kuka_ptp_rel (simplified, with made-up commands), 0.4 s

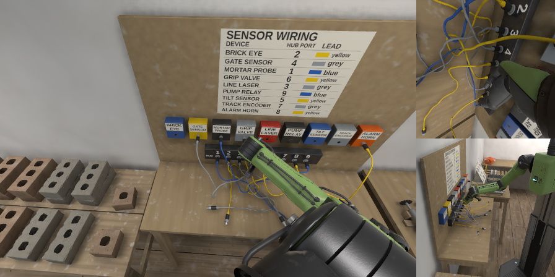R joints -2 42 97 -97 -13, 335 -535 987, -60 -64 -49, 76 -27 -59, 15, tips 15 26 124, 16 68 125, 6 43 74, -10 40 66. Torso joints 868. Base. Head -34 46. Camera 117 -46 1625, 58 -39 -72, -56 -83 0

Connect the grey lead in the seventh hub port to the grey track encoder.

PTP_REL {A1 -1.46, A2 -0.40, A3 -0.38, A4 -2.51, A5 15.86}
GRIP(14.7)
